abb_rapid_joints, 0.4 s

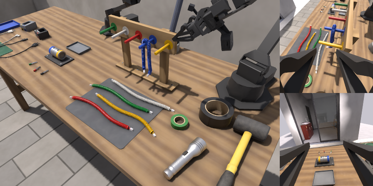R joints -97 -67 148 88 107 102, 255 -480 330, 98 16 -8, 15 -99 -6, 66. L joints 8 -34 123 44 68 110, 299 302 283, 30 -69 -66, -93 -37 -3, 39. Camera 777 701 580, -46 -60 -66, -76 64 -6
T_ROB_R: MoveAbsJ [-97.5,-67.4,148.3,88.2,107.0,101.9], vmax, fine, tool0;
T_ROB_R: g_MoveTo 66.0;
T_ROB_L: MoveAbsJ [8.4,-34.2,122.8,44.1,67.6,110.5], vmax, fine, tool0;
T_ROB_L: g_MoveTo 38.8;

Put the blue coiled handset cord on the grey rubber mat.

T_ROB_L: MoveAbsJ [24.9,-13.5,102.1,31.4,75.4,119.3], vmax, fine, tool0;
T_ROB_L: g_MoveTo 34.9;
